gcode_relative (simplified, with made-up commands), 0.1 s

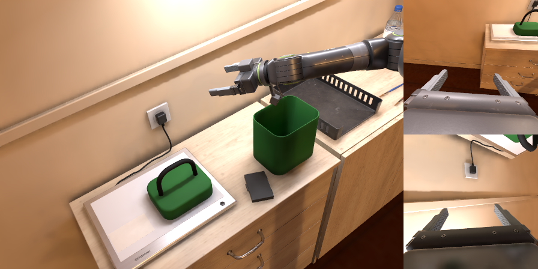R 552 -554 358, 92 -22 -34, 23 97 -3, 110. L 556 295 162, 70 -51 -50, -63 -76 -11, 110. Camera 386 275 940, 21 -70 -68, -98 -19 -11

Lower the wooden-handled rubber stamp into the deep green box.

T1 G91 G1 X-2.7 Y-5.1 Z-4.9 A2.8 B2.0 C-0.8 S70.0
